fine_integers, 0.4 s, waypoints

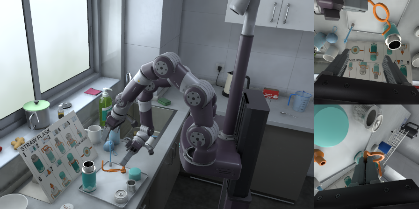R 428 24 105, 37 78 -50, -39 62 68, 7. L 490 40 276, 35 -13 -93, 33 95 -1, 78. Base. Camera 104 1162 995, 13 -90 -42, -98 -18 6
42752,2447,10502,-2573,23327,11454,657,48982,3993,27621,4558,27250,-977,7813,0,0,0

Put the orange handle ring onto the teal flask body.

41026,-129,13042,3151,23110,16088,0,48971,3991,27623,4559,27241,-966,7813,-3,28,1
